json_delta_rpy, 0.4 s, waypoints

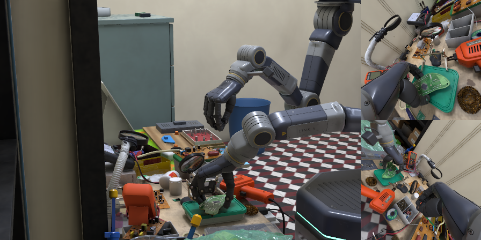R 543 4 508, 11 3 -99, 90 42 12, 0, tips 14 43 124, 22 53 125, 4 51 125, -12 50 122, -27 53 109. L 635 239 373, 3 -2 -100, -77 63 -3, 52, tips 15 -13 124, 23 -79 125, 6 -80 125, -10 -41 62, -22 -40 56. Base. Camera 1025 1546 903, -22 -95 -23, -97 23 -2

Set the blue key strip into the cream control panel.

{"right": {"position": {"x": -0.1, "y": 0.1, "z": -0.4}, "thumb": {"thumb_x": 0.7, "thumb_y": 3.3, "thumb_z": -1.4}, "index": {"index_x": -0.6, "index_y": -2.6, "index_z": -0.8}, "middle": {"middle_x": 0.1, "middle_y": -0.9, "middle_z": -0.4}, "little": {"little_x": 0.2, "little_y": 0.1, "little_z": 0.1}}, "left": {"position": {"x": 0.0, "y": -0.4, "z": 5.9}, "grip": 0.38, "thumb": {"thumb_x": 0.2, "thumb_y": -4.1, "thumb_z": -0.3}, "index": {"index_x": -0.3, "index_y": 2.4, "index_z": -0.3}, "middle": {"middle_x": 0.0, "middle_y": 1.4, "middle_z": -0.3}, "ring": {"ring_x": -0.1, "ring_y": 0.2, "ring_z": 0.0}, "little": {"little_x": 0.2, "little_y": -0.4, "little_z": -0.3}}, "base": {"forward": 0.0, "left": -0.1, "turn_left": 0.0}}
